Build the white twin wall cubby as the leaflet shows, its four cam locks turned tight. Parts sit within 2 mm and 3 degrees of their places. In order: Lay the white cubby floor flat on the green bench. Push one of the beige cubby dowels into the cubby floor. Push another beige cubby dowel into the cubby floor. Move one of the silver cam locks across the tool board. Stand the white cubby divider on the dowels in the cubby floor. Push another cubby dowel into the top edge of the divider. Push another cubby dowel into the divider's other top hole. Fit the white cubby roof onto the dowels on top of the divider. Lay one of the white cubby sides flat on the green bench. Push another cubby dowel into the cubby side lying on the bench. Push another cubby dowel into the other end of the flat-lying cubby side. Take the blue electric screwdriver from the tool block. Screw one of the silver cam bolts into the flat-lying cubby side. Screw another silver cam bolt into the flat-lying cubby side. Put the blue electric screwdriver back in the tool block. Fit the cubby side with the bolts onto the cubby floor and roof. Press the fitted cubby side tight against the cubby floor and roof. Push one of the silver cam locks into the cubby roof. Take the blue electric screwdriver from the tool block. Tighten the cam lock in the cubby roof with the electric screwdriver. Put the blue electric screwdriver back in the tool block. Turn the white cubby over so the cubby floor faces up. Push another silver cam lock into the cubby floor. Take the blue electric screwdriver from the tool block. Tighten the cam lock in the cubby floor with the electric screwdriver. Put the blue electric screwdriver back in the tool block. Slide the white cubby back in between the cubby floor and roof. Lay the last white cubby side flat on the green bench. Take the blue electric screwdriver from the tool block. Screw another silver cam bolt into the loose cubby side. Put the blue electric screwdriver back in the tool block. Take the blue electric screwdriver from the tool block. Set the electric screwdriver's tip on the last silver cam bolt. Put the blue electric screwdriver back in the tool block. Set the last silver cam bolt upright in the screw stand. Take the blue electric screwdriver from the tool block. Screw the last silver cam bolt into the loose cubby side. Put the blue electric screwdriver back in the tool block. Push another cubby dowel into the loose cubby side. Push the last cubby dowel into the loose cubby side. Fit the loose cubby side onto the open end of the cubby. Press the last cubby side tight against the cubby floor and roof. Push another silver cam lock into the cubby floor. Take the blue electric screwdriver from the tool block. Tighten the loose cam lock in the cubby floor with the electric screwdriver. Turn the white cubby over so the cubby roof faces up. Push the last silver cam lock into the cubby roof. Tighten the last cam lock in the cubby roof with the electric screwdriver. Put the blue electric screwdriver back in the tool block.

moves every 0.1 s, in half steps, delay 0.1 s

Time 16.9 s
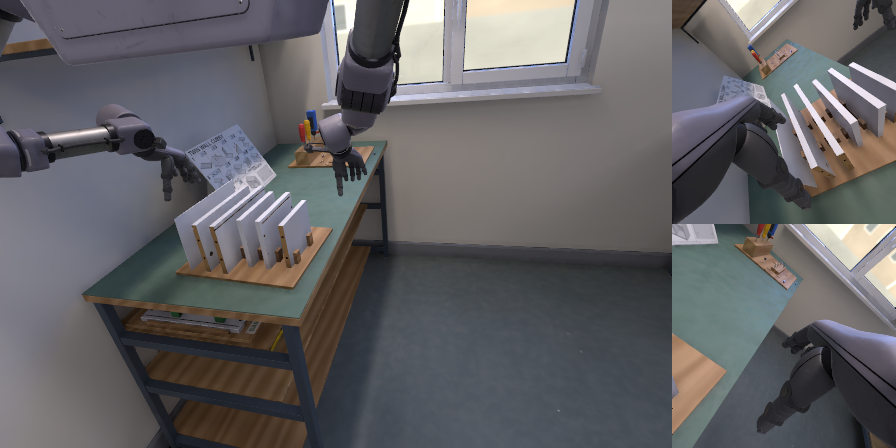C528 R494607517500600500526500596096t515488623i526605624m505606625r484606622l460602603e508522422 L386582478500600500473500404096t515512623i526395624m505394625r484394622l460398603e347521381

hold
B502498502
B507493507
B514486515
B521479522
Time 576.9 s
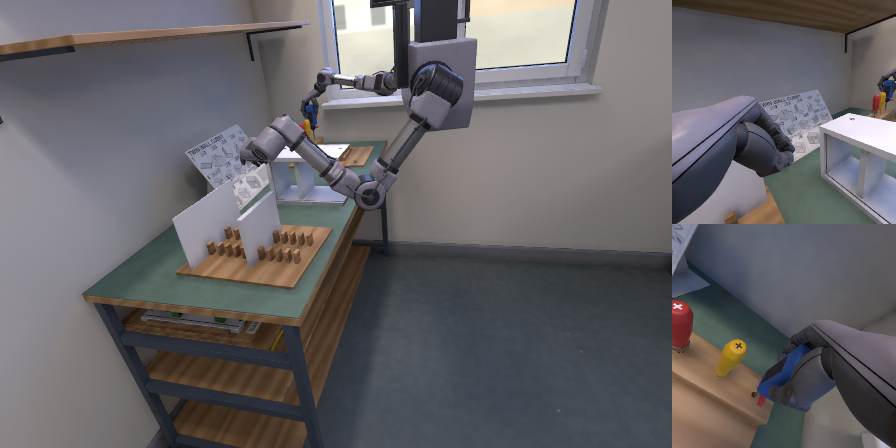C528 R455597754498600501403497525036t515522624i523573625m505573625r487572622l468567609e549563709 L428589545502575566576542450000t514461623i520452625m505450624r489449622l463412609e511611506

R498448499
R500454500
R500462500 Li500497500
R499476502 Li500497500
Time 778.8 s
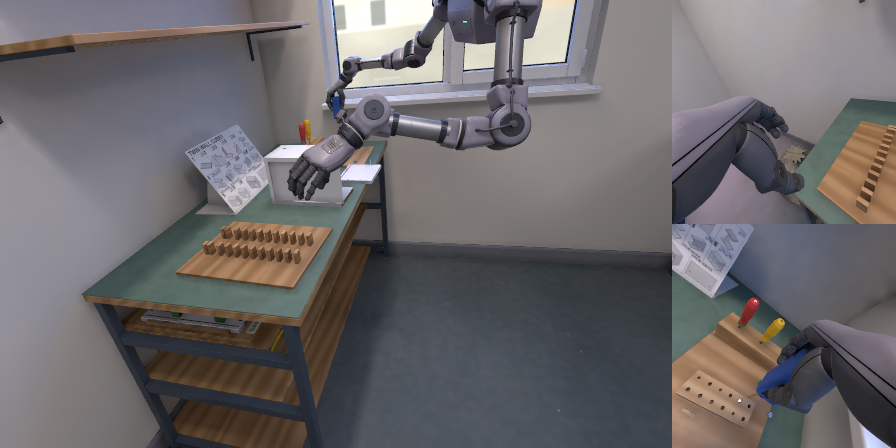C528 R490589734500600503403500526035t515520624i522569625m505570625r487567622l468564610e580533681 L473580452458590514572524565065t515494624i524413625m505413625r486414622l464413609e591562467

hold
hold
hold
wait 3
R507496468500484500500
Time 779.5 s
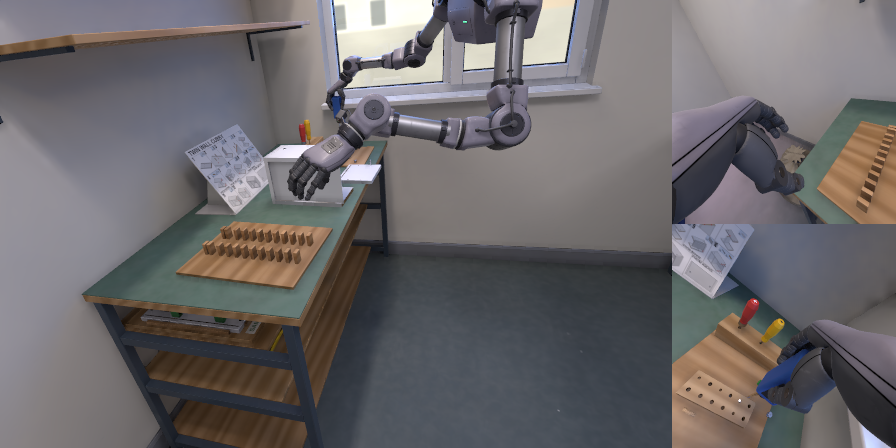C528 R490589734501600503403500526035t515520624i522569625m505570625r487567622l468564610e580533681 L473580452458590514572524565065t515494624i524413625m505413625r486414622l464413609e591562467

R512496434500470500500
R519500417501464498500
R518500414500464500500
R515498415500464500500
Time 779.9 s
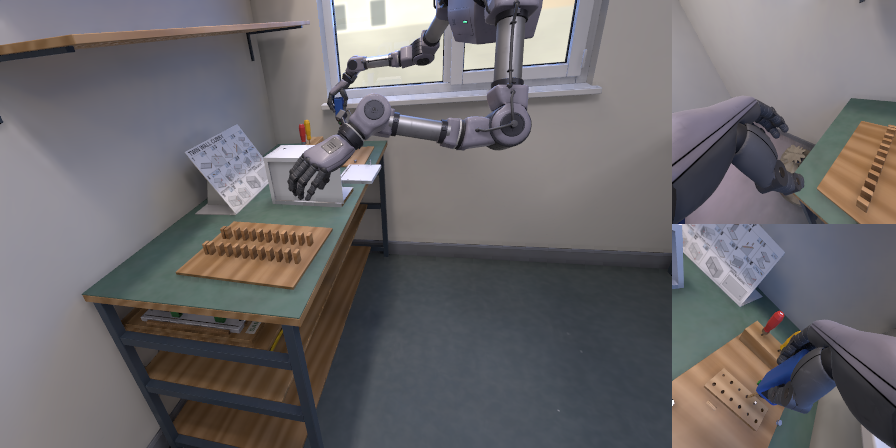C528 R494589718500600503400500503035t515520624i522569625m505570625r487567622l468564610e592532685 L473580452458590514572524565065t515494624i524413625m505413625r486414622l464413609e591562467

R517498418498464499500
R516498420498464499500
R516498420498464499500
R517498418498464499500
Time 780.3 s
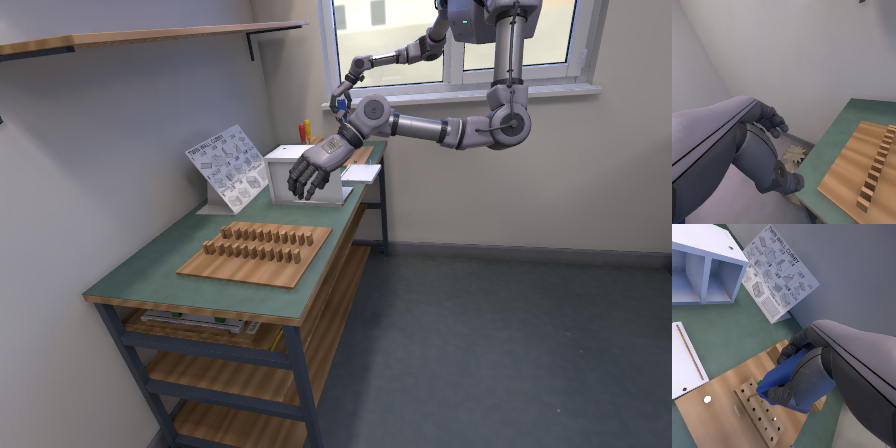C528 R497589701500600503403500476035t515520624i522569625m505570625r487567622l468564610e599529687 L473580452458590514572524565065t515494624i524413625m505413625r486414622l464413609e591562467

R515498417498464499500
R515498417500464500500
R515498415500464500500
R517498416498462499500
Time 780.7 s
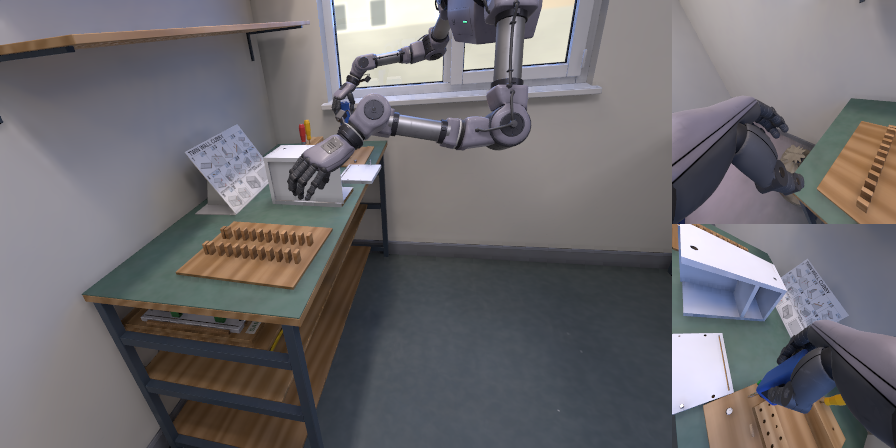C528 R501589683499600503413501451035t515520624i522569625m505570625r487567622l468564610e602529687 L473580452458590514572524565065t515494624i524413625m505413625r486414622l464413609e591562467

R516498420498464499500
R517496418498464499500
R515498417500464500500
R515498417500464500500
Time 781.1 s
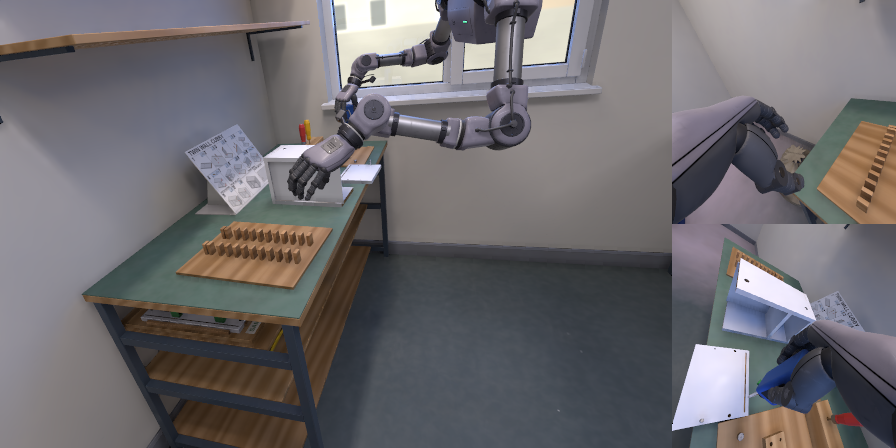C528 R505589665498600503429501430035t515520624i522569625m505570625r487567622l468564610e602535683 L473580453458590514572524565065t515494624i524413625m505413625r486414622l464413609e591562467

R514498419498464499500
R516498420498466499500
R516498420500466500500
R515498417500464500500
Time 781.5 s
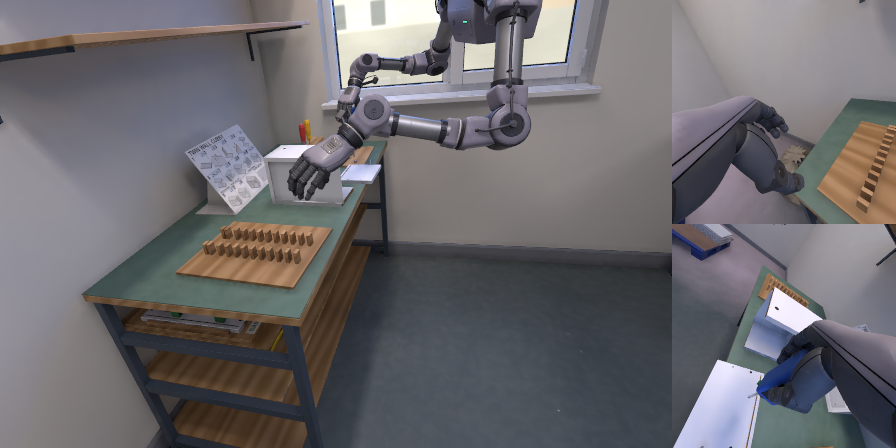C528 R508589648498600502449501414035t515520624i522569625m505570625r487567622l468564610e600546674 L473580453458590514572524565065t515494624i524413625m505413625r486414622l464413609e591562467

R515498417501464498500
R515500422501466498500
R514504430498470499500
R508516456498480499500
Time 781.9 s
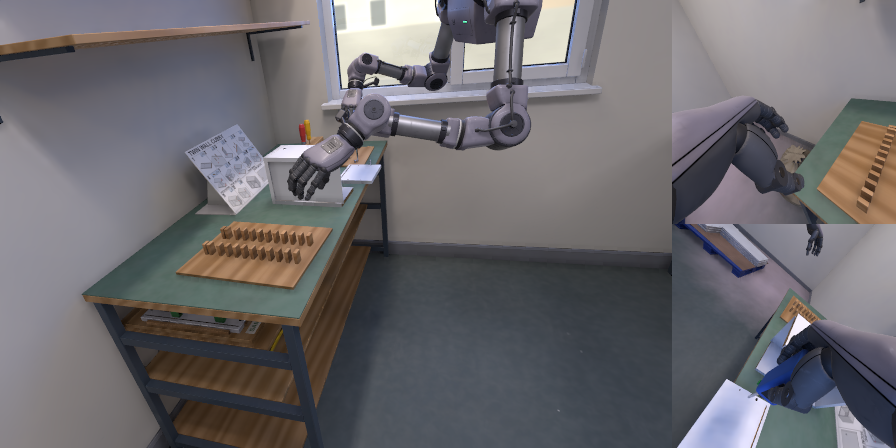C528 R512590631498600501472501404035t515520624i522569625m505570625r487567622l468564610e595558658 L473580452458590514572524565065t515494624i524413625m505413625r486414622l464413609e591562467

R502526479500490500500
R502522494
R501512498
R500504500
